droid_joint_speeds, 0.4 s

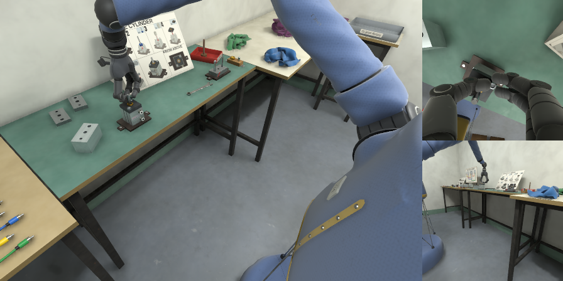R joints 127 12 -141 75 -58 44 -137, 936 -143 895, 1 0 -100, 29 -96 1, 3, tips 0 -14 159, 15 7 159, -15 15 161. Torso joints 444. Base. Camera 276 383 1420, 34 -64 -69, -87 -50 4

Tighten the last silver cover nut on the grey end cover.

[-0.16, 0.14, 0.38, -0.08, -0.44, -0.23, 1.50, 1.00, 0.000, 0.001, 0.000, 0.000, -0.002, 0.000, 0.000, -0.004, -0.001, 0.000, 0.000, 0.000, 0.000]
